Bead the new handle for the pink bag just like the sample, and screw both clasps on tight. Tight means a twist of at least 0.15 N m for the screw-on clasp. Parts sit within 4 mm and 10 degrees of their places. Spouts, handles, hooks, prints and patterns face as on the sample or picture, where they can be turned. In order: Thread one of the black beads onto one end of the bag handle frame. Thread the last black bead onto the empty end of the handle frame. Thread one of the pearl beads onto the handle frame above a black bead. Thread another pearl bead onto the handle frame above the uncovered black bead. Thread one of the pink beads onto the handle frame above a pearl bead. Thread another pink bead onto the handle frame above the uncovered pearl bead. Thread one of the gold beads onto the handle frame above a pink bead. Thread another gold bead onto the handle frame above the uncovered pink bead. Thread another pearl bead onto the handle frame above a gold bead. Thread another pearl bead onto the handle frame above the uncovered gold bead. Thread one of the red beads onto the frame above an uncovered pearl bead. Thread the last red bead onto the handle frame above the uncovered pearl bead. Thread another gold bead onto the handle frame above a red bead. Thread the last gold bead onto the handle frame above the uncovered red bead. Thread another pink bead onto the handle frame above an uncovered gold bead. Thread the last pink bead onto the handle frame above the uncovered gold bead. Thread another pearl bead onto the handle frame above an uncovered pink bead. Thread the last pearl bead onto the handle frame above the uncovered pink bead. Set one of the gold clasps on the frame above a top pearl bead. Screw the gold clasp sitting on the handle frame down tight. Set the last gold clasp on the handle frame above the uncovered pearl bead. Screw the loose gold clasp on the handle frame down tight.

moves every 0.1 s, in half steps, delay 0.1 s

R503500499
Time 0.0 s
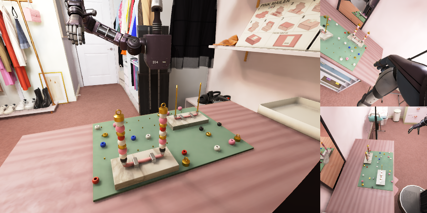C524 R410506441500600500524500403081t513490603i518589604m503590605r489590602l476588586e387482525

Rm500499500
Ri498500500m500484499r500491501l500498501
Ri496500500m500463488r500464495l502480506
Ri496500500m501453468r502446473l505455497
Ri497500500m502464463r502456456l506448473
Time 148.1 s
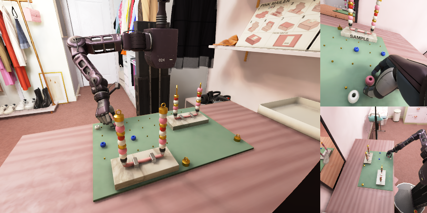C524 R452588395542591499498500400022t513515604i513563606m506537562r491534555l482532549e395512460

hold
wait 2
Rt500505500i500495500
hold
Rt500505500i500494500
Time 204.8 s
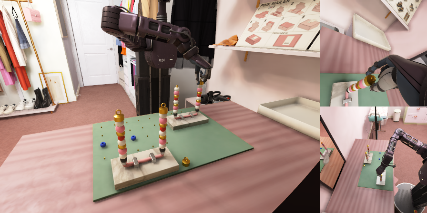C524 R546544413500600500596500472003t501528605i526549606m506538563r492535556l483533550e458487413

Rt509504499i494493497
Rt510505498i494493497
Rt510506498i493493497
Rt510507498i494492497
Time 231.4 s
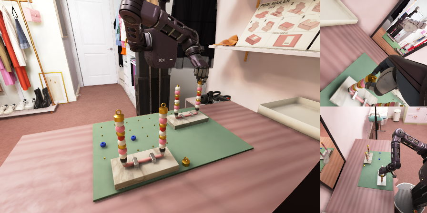C524 R546545416501600500543500410009t514525604i513555604m506538553r492536547l482535543e476475417

R504508501501516503500e522482511
R502508501500516500500e520486510
R502508501500516500500e520486510
R502508501500516500500e520486510
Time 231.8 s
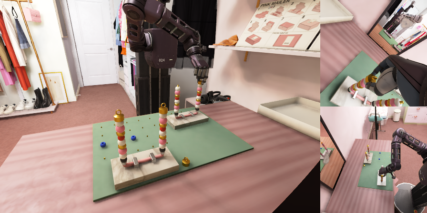C524 R546545416501600500534500406009t514525604i513555604m506538553r492536547l482535543e479472419

R502508501502512501500e517492507
R502508501502510501500e513494505
hold
R502508501499506502500
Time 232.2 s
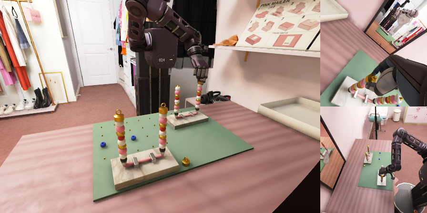C524 R546545417501600500528500404009t513526604i513555604m506538553r492536547l482535543e481469420

R502508501499506502500
R502508501501508503500e511496504
R502508501502508501500e510494506
R502508501502508501500e510492506
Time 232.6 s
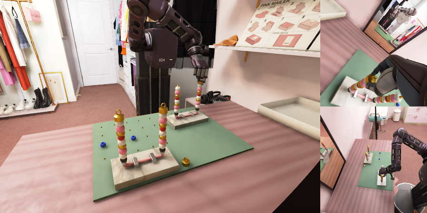C524 R546545417500600500525500403009t513526604i513555604m506538553r492536547l482535543e483468421

hold
R502508501500506500500
R502508501500508500500
R502508501501508503500e513496505
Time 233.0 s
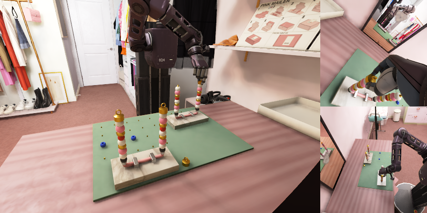C524 R546545417501600500522500402009t513526604i513555604m506538553r492536547l482535543e484468422

R502508501501510503500e516492508
R502508501500512500500e517490511
R502500501500498500500e498502499
hold
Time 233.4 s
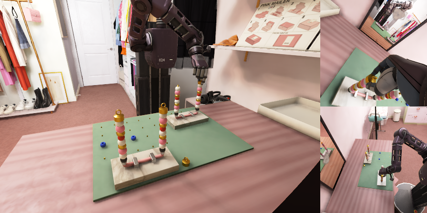C524 R546544417500600500519500402008t512526604i513555605m506538553r492536547l482535543e485466423

hold
hold
hold
R502508501500508500500
R500514500500512500500
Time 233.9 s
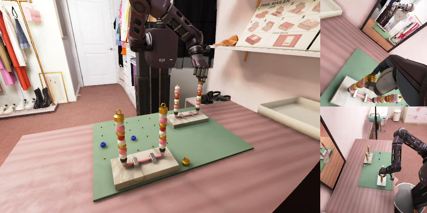C524 R546544416500600500521500402009t515525604i513555604m506538553r492536547l482535543e484467423

R502514501499514502500
R501514498501514503500
R501514498501516503500
R503500499500498500500
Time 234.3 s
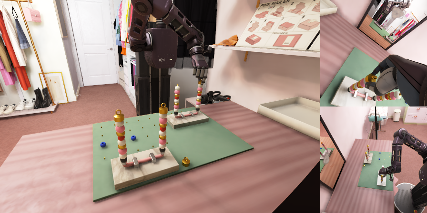C524 R546545416500600500513500401009t514525604i513555604m506538553r492536547l482535543e487467423

hold
hold
hold
R502504501t508538477
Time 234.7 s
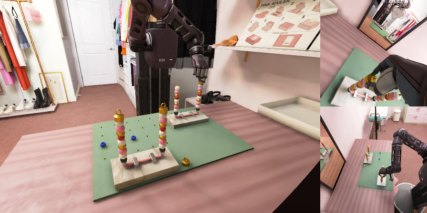C524 R546544416500600499516499401009t515525604i513555604m506538553r492536547l482535543e486467423

Rt506530486i505471486
R502502501t502511497i501489497
R502500501t501499500i500501500
R502498501t501497500i499503500
R500494500t502496500i500505500
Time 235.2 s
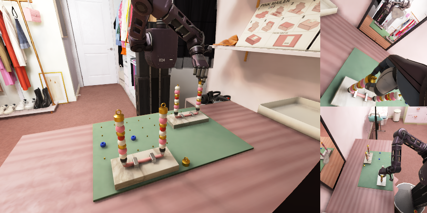C524 R547544416500600500515500401011t513524604i513555605m506538553r492536547l482535543e486467423

R498480499500500500500t501490500i500510501m500499504r500499503l500499501
R493470497t500491500i500507501m500498506l500498505e484472513
R478472485500496500500t499495500i500502500m500498506r500498506l500499503e468472511
R464484471500492500500t499500500i500499500m499500505r500499504
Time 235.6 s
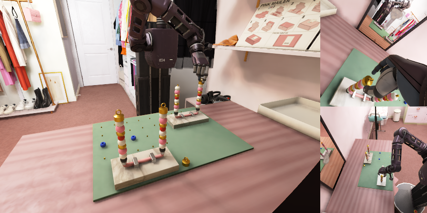C524 R546541416500600500515500401023t514515604i513564606m506537556r492535549l482534544e484465424

R457508446500492500500m499500504r500500503l500500501
R453532423500492500500t499501500r500500502
R459548409499492502500
R468552406r500500502l500500501e450566463
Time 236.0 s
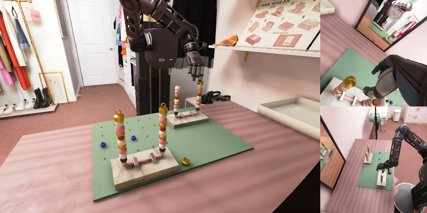C524 R537543403500600500521500402022t513515604i513564606m505536562r492534554l482533547e470468420

R475552404500496500500r500500501l501500501e456578464
R479554401l501500501e460590465
R479554401498498499500r500499501l500500501
R480556402l500500501
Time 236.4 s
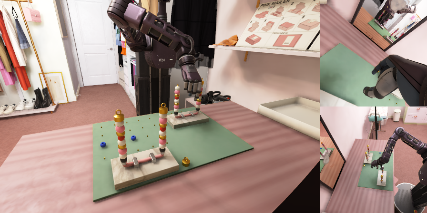C524 R531554383500600501524501403022t513515604i513564606m505536562r492534555l482533548e463484413

R483554401498496499500l500500501e500564485
R483554401498496499500l500500501e503568486
R479554401498496499500
R477554405498494499500
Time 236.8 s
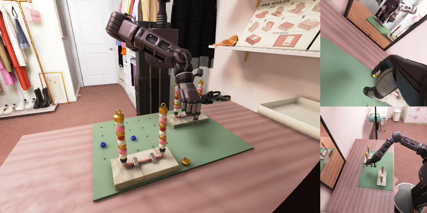C524 R527565363500600501526501403022t513515604i513564606m505536562r492534556l482533549e464497410

R473552410498492499500
R469548421498492499500
R474536440
R480524462
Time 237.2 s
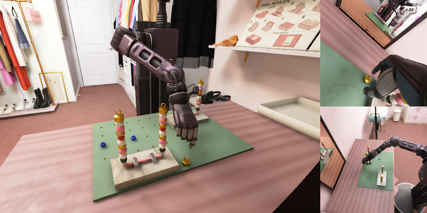C524 R522575347499600501531501405022t513515604i513564606m505536562r492534556l482533550e467505410

R492510482
hold
hold
hold
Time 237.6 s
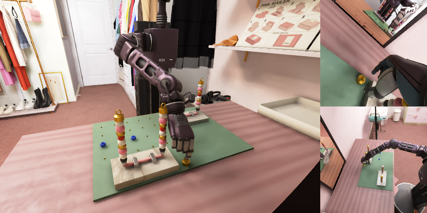C524 R519578341500600500531500405022t513515604i513564606m505536562r492534556l482533550e469510410

hold
hold
R503496503
hold
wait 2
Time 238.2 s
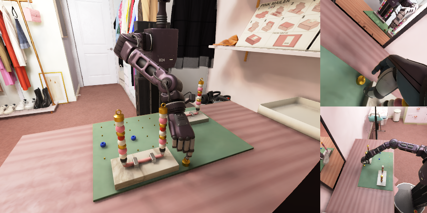C524 R519578341500600500531500405022t513515604i513564606m505536562r492534556l482533550e469510410

R506508502
R508520501
R513532501
R513538501
R510536502
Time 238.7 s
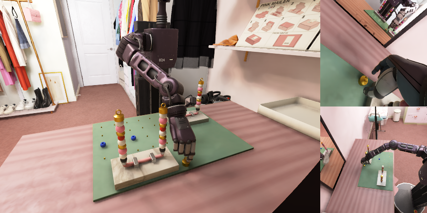C524 R521583341500600500531500405022t513515604i513564606m505536562r492534556l482533550e473514410

R506530502
R504518501
hold
hold
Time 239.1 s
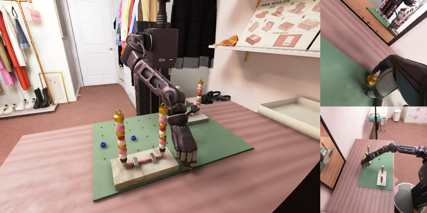C524 R522588341500600500531500405023t513515604i513564606m505536562r492534556l482533550e475518411

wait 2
Rt500505500i500494500
hold
Ri500494500
Rt500504500i500494500
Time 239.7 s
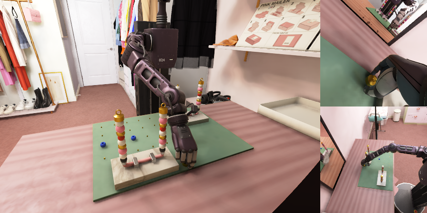C524 R522588341500600500531500405017t513519604i513559606m505536562r492534556l482533550e475518411

Rt500504500i500499499
Rt500504500
Rt500504500i500500499
Rt500505500
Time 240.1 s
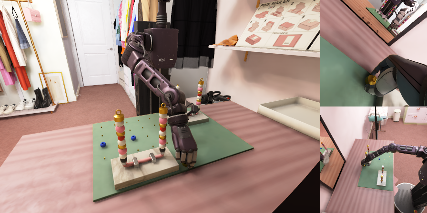C524 R522588341500600500531500405013t513522605i513558605m505536562r492534556l482533550e475518411

Ri500501500
Rt500505500
Rt500506499
Rt500504499i500497500
Rt500508498i500492499m500500498r500500498l501500499
Rt501509497i501491498m500500497l501500498
Rt501510497i501491498r500500497
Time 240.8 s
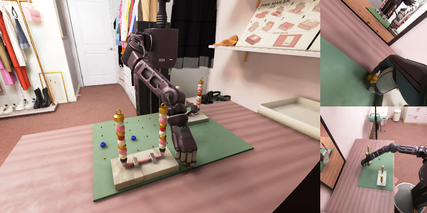C524 R522588341500600500531500405010t513525605i513558605m505536561r492534555l482533549e475518411

R499496502m501500497l500500498
R501490503500498500500t500507498i500495499r500500498l500500498
R502478505t500505499i500497499m500500497r500500498
R506464513500494500500l500501498e483468495
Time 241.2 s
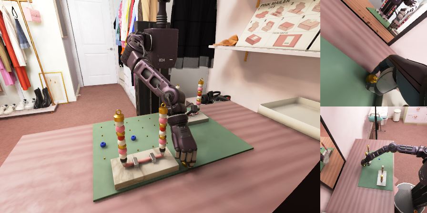C524 R522587341500600500532500405009t513526604i513558605m506536558r492533552l482533547e474517411

R515446534498486499500t500504499m500501499r500501499l500501499e466446493
R523434556500476500500i500495499e455434495
R526430575500468500500
R527434586500464500500
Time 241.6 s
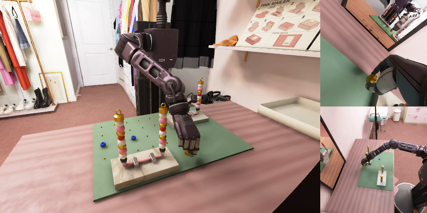C524 R525577348500600500542500409010t513526604i512558605m506537556r492534551l482534545e466505410

R522436592500462500500t500506499i501493499r499501499
R515436592502460501500t500507498m500500499
R503434591502460501500t500508498i501492499r500501498l500500499
R490430591502460501500t501509497i502491498m500500498e439452519
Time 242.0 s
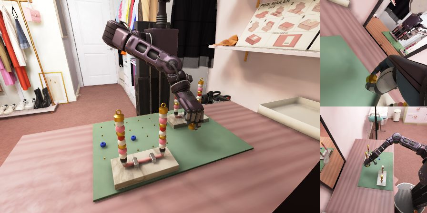C524 R529566363500600499562499421010t513525604i512558605m506537556r491535550l482534545e458498411

R481426591502460501500t501509498r500501498l500501498e435454524
R476426589502460501500i501491498m500501498r500501498e433460528
R476428589502460501500e433470529
R478432590500460500500e439476530
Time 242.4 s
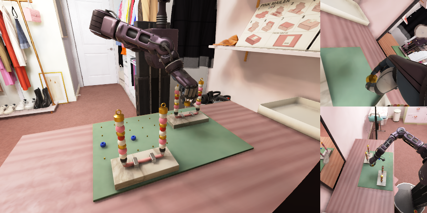C524 R524550383500600499583500444009t512526604i513558605m506538554r492536548l482535543e442487417

R481442591500462500500e449482527
R485458588502466501500e456488524
R491478572502474501500e473496515
R495494552502482501500e484500509
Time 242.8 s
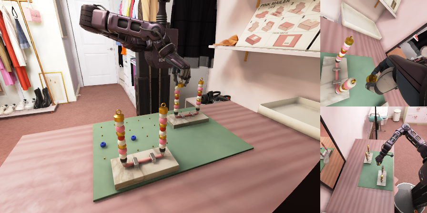C524 R520540400500600499594499465010t513526605i512558605m506538553r492536547l482535543e433485421

R500500528502490501500t500507498i501493498
Rt500504499i501495499m500499501
Ri501496499m500499502r500499502l500499501
Rm500499503l500499502
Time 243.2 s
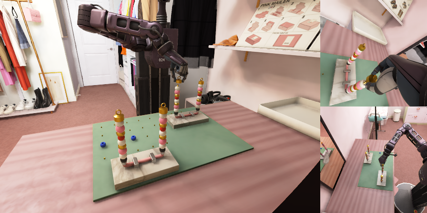C524 R520540405500600500596500471010t512525605i513558605m506538554r492536547l482535543e433485422

Rr500499502
hold
hold
R501500503
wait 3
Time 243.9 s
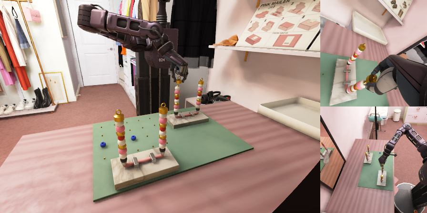C524 R520540405500600500596500471010t512525605i513558605m506537556r492535550l482534545e433485422

R499500504
R497502507
R497504507
R498506506
R500510504
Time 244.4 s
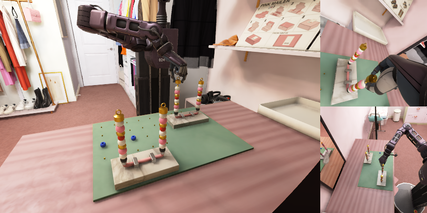C524 R519541406500600500596500471010t512525605i513558605m506537556r492535550l482534545e432485422

R501510503
R501510503
R501510503
R501510503
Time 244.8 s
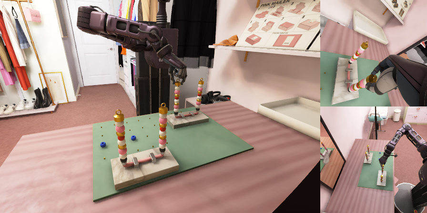C524 R519543406500600500596500471010t512526605i513558605m506537556r492535550l482534545e432486422

R501510503
R501498503
hold
hold
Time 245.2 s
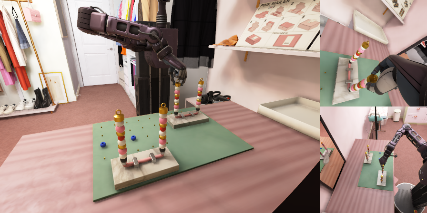C524 R519543406500600500596500471009t512526604i513558605m506537556r492535550l482534545e432487421

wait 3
Rt501510498i501490498
Rt500501499i500499499m500500501r500500501l500500501
Rt500495500i500505500m500500502r500500502l500500502
Rt497495500i503505500m500500503r500500503
Rt492498500i508502500m500500503l500500502
Rt487503500i512497500
